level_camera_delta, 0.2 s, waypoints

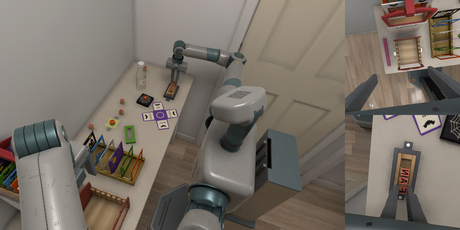R 116 925 1069, 0 100 0, -95 0 30, 18. L -186 584 191, 0 100 0, 29 0 96, 128. Base. Camera 989, 9 76 64, 99 -11 0

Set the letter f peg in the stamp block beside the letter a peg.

R500507500500500500482 L500500500500500500500 B500500500
